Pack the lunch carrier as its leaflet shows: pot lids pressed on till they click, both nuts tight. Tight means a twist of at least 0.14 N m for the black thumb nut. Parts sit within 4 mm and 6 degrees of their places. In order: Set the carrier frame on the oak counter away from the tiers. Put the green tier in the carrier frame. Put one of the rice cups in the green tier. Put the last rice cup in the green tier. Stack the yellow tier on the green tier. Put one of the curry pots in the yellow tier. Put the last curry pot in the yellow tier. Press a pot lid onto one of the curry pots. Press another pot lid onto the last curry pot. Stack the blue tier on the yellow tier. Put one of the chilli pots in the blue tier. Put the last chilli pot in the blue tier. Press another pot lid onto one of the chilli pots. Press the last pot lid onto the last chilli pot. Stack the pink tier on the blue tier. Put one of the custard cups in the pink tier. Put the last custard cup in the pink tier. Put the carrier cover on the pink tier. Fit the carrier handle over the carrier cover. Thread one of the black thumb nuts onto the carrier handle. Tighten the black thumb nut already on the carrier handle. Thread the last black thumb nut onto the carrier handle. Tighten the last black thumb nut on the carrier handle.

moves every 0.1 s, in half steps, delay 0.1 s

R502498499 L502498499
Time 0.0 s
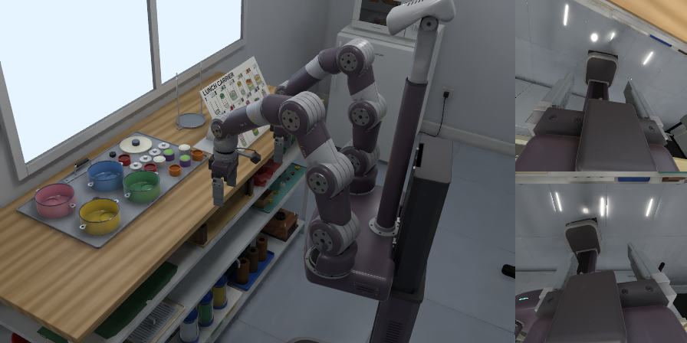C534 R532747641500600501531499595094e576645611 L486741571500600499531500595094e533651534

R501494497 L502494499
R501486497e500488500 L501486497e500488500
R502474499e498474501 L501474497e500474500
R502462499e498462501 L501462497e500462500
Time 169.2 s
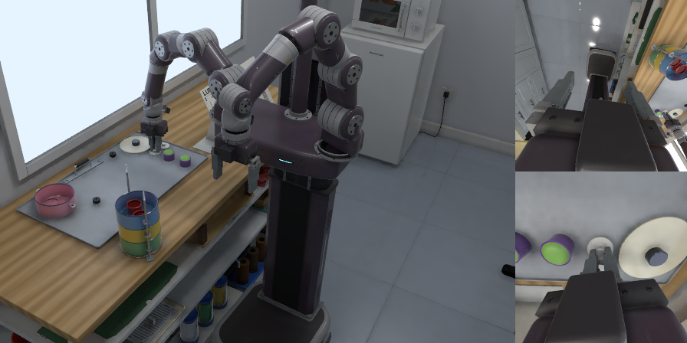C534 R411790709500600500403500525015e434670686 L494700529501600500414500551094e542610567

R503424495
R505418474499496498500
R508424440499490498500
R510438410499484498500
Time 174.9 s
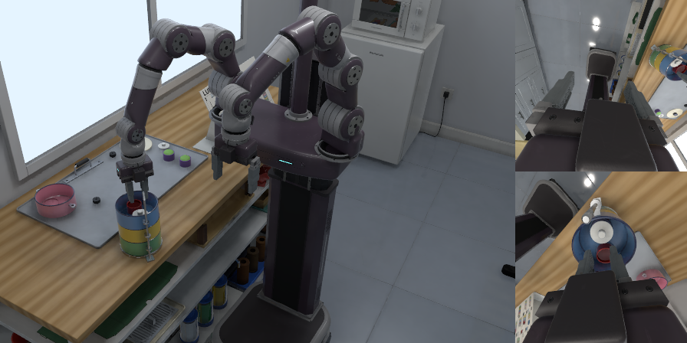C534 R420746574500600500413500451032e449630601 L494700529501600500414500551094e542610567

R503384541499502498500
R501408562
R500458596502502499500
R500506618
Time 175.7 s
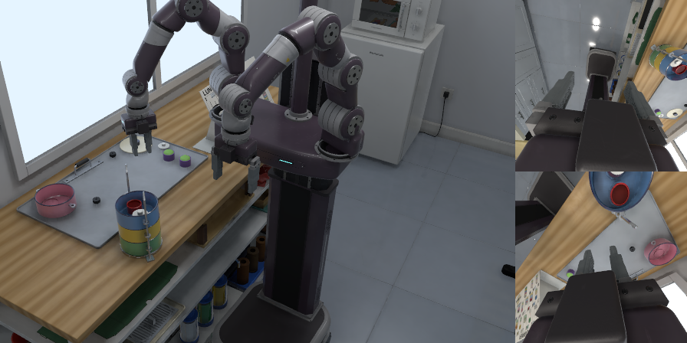C534 R419729609500600498412500453032e457615625 L494700529501600500414500551094e542610567

R501550622504502501500
R501548622
R499548623502502501500
R499550623
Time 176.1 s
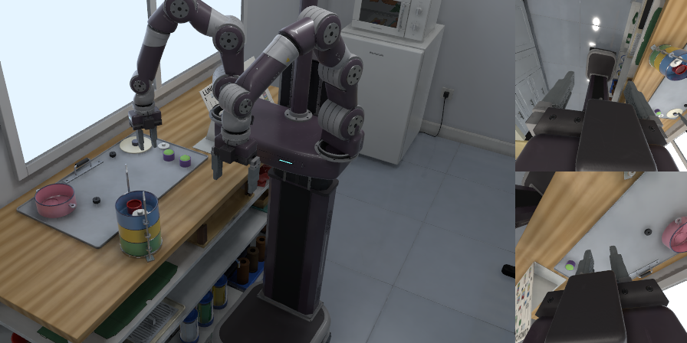C534 R419740635501600499411500453032e450620635 L494700529501600500414500551094e542610567

R499550623
R501548622504502501500
R501550624
R501550622
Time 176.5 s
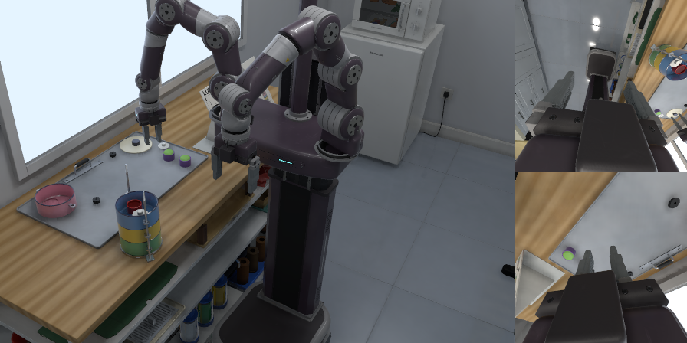C534 R418751660501600498411500454032e443628652 L494700529501600500414500551094e542610567

R501550622504502501500
R499550623
R499548623
R500548618502502501500
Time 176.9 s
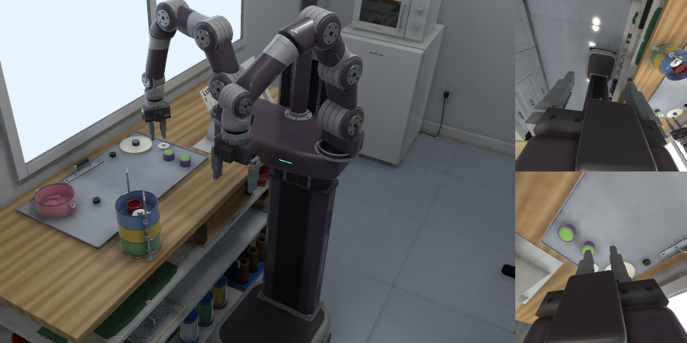C534 R418761686501600498410500455032e440640670 L494700529501600500414500551094e542610567

R500544610
R501538593
R501530577
R501522556
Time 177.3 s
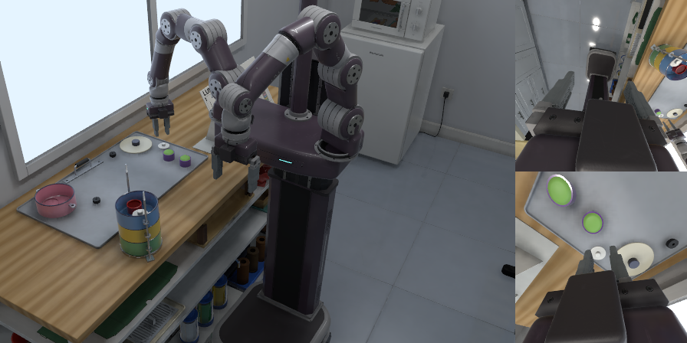C534 R418771709501600498410500456032e441652684 L494700529501600500414500551094e542610567

R501514535
R501508518
hold
R501498502502502501500
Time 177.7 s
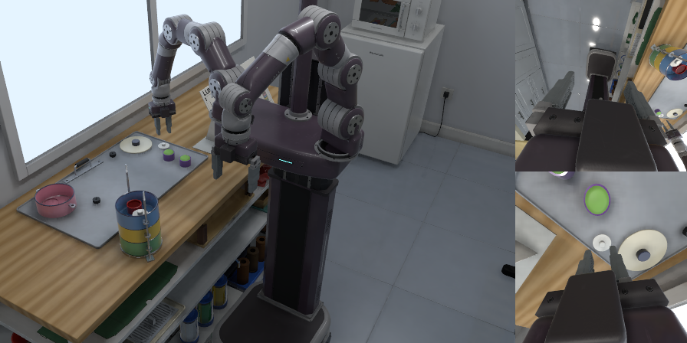C534 R419775717501600499410500456032e442658689 L495700529501600500414500551094e542610567

R502498499
hold
R501506498
R499520498
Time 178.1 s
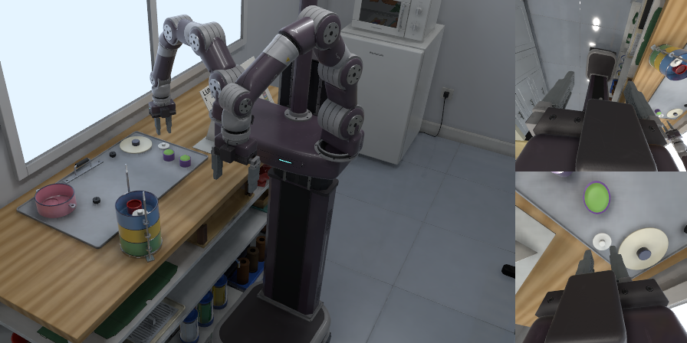C534 R419775718500600500410500457032e442658689 L494700529501600500414500551094e542610567

R499536498
R501548498
R501550498502498501500
R500544500
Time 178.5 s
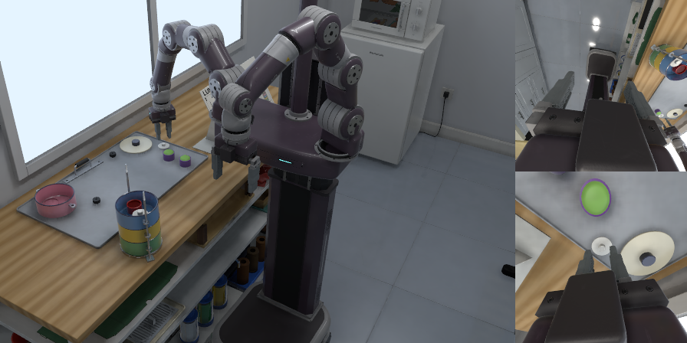C534 R418782717500600499410500457032e441664690 L494700529501600500414500551094e542610567

R502532499
R502520499
R502508499
R501502498
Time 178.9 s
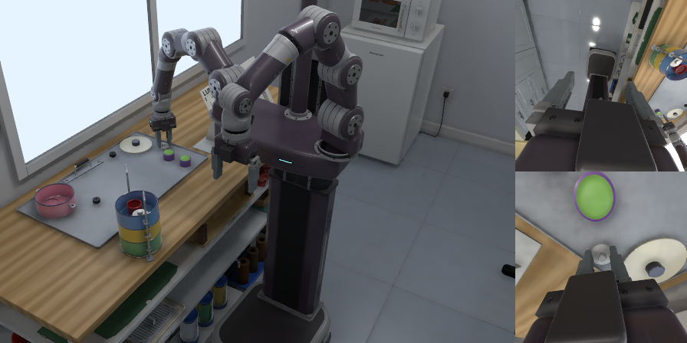C534 R418790718500600500410500456032e440671691 L494700529501600500414500551094e542610567

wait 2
R502498499
hold
R502498499500500500468
hold
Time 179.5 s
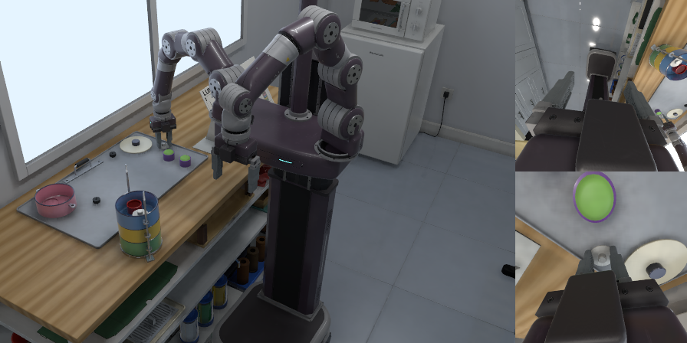C534 R418791717500600501410500456032e440671691 L494700529501600500414500551094e542610567

hold
hold
R502494499
R501476498
